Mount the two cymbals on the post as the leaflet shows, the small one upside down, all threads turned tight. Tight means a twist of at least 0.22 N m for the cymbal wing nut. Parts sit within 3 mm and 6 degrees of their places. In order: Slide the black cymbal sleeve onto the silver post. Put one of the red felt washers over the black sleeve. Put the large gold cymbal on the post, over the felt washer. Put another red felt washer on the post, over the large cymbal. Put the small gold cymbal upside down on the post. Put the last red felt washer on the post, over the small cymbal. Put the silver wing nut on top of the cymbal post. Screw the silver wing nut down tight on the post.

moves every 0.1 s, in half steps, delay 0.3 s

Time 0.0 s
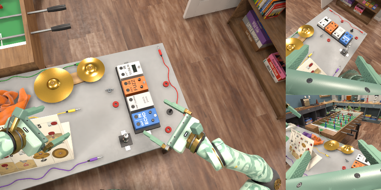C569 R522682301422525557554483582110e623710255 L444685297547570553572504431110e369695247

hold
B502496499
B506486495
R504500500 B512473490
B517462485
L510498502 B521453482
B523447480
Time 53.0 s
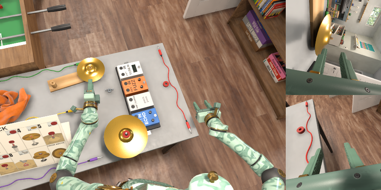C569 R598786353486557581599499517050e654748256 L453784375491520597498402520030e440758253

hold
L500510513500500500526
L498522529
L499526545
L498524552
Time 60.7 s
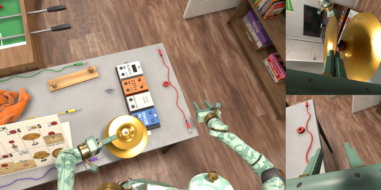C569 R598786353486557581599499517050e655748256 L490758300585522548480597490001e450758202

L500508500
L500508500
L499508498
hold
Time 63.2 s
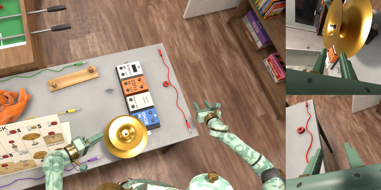C569 R598786353486557581599499517050e655748256 L474759311567542561474590466030e440752204

L523528595470468516500e453482635
L531538594468472517500e469478650
L530544592464474517500e493480658
L518548589459472517500e526498654
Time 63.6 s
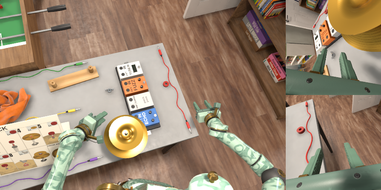C569 R598786353486557581599499517050e655748256 L478765333544564563474576441030e428749229

L508552587455468517500e562518645
L500558589449464518500e584512646
L492560590442460518500e599492648
L485552580444460518500
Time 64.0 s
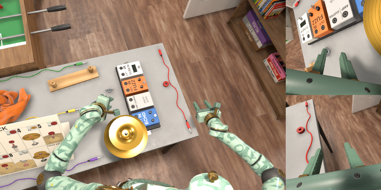C569 R598786353486557581599499517050e655748256 L481775350525584549481554418030e433749262

L483544568452464516500
L485532552462472513500
L488524536469480510500
L492514521481486507500
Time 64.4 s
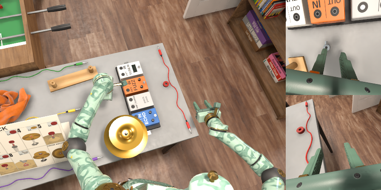C569 R598786353486557581599499517050e654748256 L478787367505599515504515401030e454744290

hold
hold
hold
L500502500500500500510
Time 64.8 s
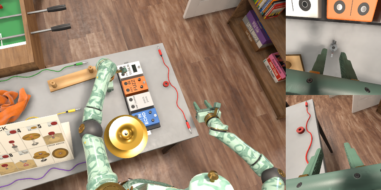C569 R598786353486557581599499517050e654748256 L476791373500600500514500401030e466737301

L502512499500502500500
L502524499
L502534499
L502538499
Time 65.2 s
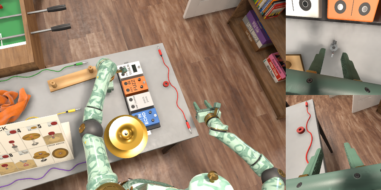C569 R598786353486557581599499517050e654748256 L476792373500600500514500401040e466737301

L502534499
L499526498
L499514498
hold
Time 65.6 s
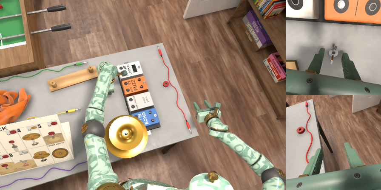C569 R598786353486557581599499517050e654748256 L476800372500600500513500401040e468739301

hold
L500498500
hold
L500498500500500500460
hold
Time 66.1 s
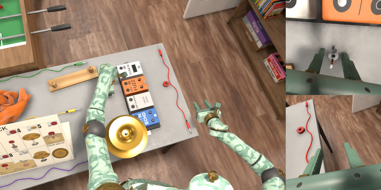C569 R598786353486557581599499517050e654748256 L476802372500600500513500401040e469739301

hold
hold
L502494499
L501468497500502500500
L503440496502506499500
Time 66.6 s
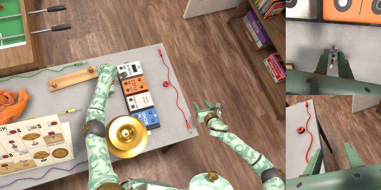C569 R598786353486557581599499517050e654748256 L476802372500600500513500401021e469739301

L513428485507530501500
L526428470512556501500
L536434468513572500500
L544440471512580497500
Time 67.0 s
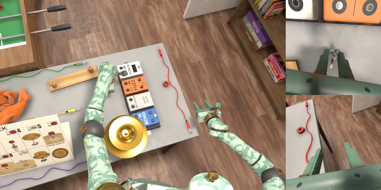C569 R598786353486557581599499517050e654748256 L477793372500600502508502400021e464740298

L553440482506580495500
L561436489502578495500
L569430474497576499500
L571428449494574505500
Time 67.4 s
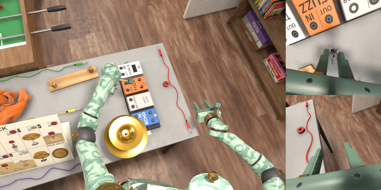C569 R598786353486557581599499517050e654748256 L486779366504599511455512411021e458741295

L567430431494570510500e487446524
L559434424493562512500e474424525
L546448429493550512500e481426525
L533464444494536510500e489440519
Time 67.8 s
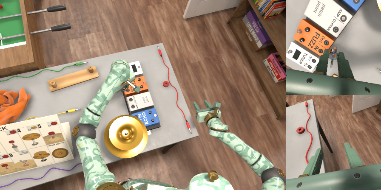C569 R598786353486557581599499517050e654748256 L500764358507600506414509449021e458733300

L519480469495518504500e496464511
hold
L501500497
L502500499500500500500
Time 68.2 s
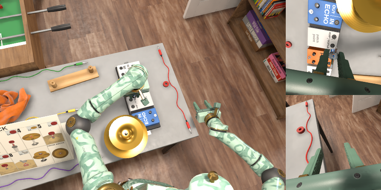C569 R598786353486557581599500517050e654748256 L510754345500600501402500481021e455721303

B500500501
B500500510
L497500499 B500500527
B500500544
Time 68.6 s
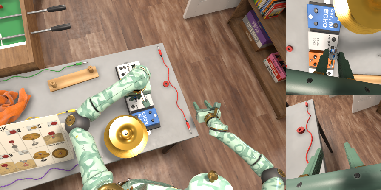C569 R598786353486557581599499517050e654748256 L510754345500600500402500481021e455720303

B500501555
B500501559
B500500555
B500500544
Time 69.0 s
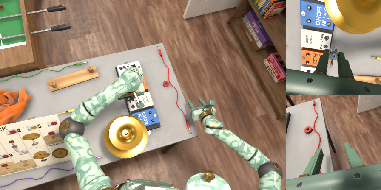C569 R584786357478557579596500527050e648748269 L497754341500600500404500471021e444720292

L504498498 B500500528
hold
hold
hold
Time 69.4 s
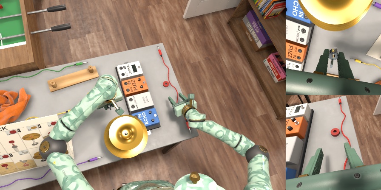C569 R560786362467557575591499541050e639748282 L477754331500600500410500457021e434721277

hold
hold
R496502539500502500500
R495506578
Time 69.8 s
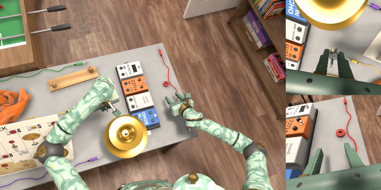C569 R560786362466557575591499541050e639748282 L477754331500600500410500457021e434720277

R493506588500502500500
R495504578500502500500
R497500546500502500500
hold
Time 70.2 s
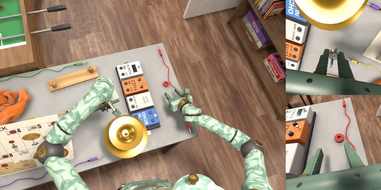C569 R559787372467557575591500541050e632745288 L477754331500600500410500457021e434720277

R500498500
hold
R500502500
R497514504
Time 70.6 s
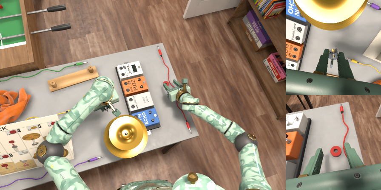C569 R558788381468558575592500539050e629743291 L477754331500600500410500457021e434720277

R494528510
R492538517
R493544519
R494536516
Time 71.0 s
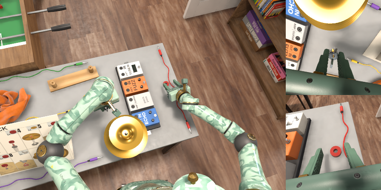C569 R557791382468557575592500539050e626744292 L477754331500600500410500457021e434720277

R494526512
R496514506
hold
hold
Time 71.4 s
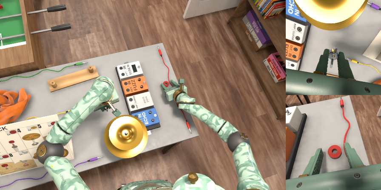C569 R556799386468557575592500539050e619746293 L477754331500600500410500457021e434720277

hold
hold
hold
R502498499
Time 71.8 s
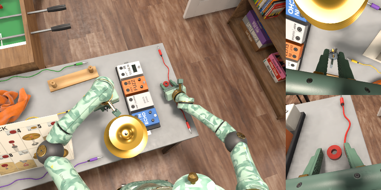C569 R556800386468557575592500539050e619746293 L477754331500600500410500457021e434720277

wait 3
R500498500500500500460
R500498500500500500460
R500500500500500500460
R500500500500500500490
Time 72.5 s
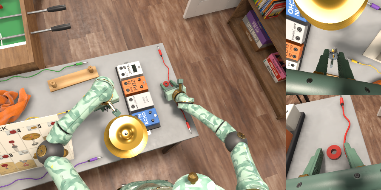C569 R556800386468558575592500539050e619746293 L477754331500600500410500457021e434720277

R499482498500500500490
R499452498500500500490
R490426483501498502500
R473412457500492500500
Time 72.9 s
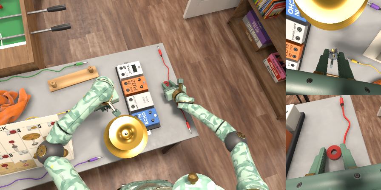C569 R556799386468558575592500539033e619745293 L477754331500600500410500457021e434721277

R457408436500488500500
R446406424500486500500e524488500
R441408417500486500500
R439410414500486500500
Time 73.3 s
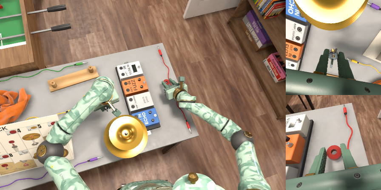C569 R552783380465557574590500543033e627741294 L477754331500600500410500457021e434720277

R438416410498484501500
R437424404498482501500
R433432396500480500500
R430446389500480500500
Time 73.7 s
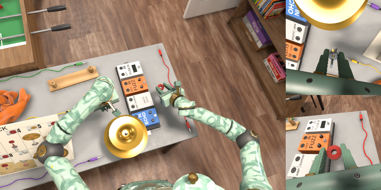C569 R538761359456557569585500553033e629738295 L477754331500600500410500457021e434720277

R432462384500478500500
R433478377500474500500
R438494372498470501500
R445508369498468501500e465526492
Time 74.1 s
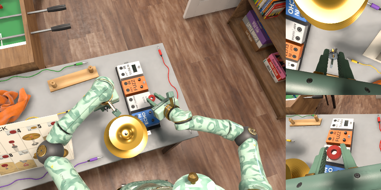C569 R525750339448557563577500564033e623737297 L477754331500600500410500457021e434720277

R456516379500468500500e472530487
R467518398500472500500e481524487
R480514430498480501500e489514492
R492508468e498506496
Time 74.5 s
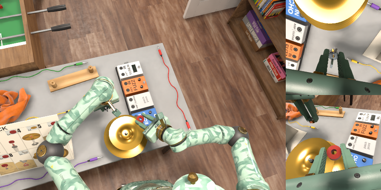C569 R513750312435557550561500579033e615742296 L477754331500600500410500457021e434721278

hold
hold
hold
R488500508
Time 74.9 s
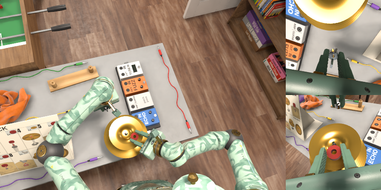C569 R509753300430557542552500586033e614744295 L477754331500600500410500457021e434720277

R474504515
R463508520502498499500
R462514522
R474522515
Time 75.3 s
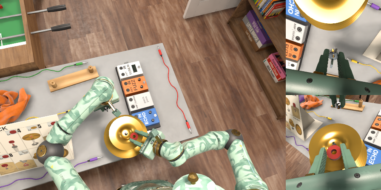C569 R507753301430557542552500586033e612743296 L477754331500600500410500457021e434720277

R489524505
R498516501
hold
hold
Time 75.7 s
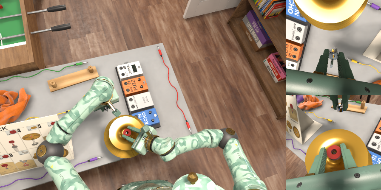C569 R500757305430557542551499586033e608744296 L477754331500600500410500457021e434720277

hold
R502500499
R502502499
R499506498
R499508498
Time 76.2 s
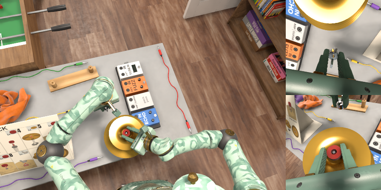C569 R500758305430557542551499586033e608744295 L477754331500600500410500457021e434720277

R500508500
R502508499
R502508499
R500508500
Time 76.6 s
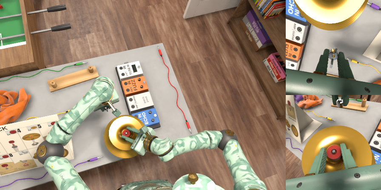C569 R500760305430557542551499586033e608745295 L477754331500600500410500457021e434720277

hold
R500500500
hold
hold
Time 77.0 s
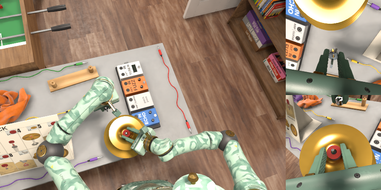C569 R500761305429557542551499586033e609745294 L477754331500600500410500457021e434720277

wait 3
R499500498500500500510
R499500498500500500507
hold
hold
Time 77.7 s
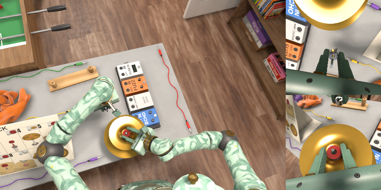C569 R500761306430557542551499586033e609745294 L477754331500600500410500457021e434720277

R502494499
R510468493
R522442490 L505498496
R538440495500506500500 L532496483500504500500
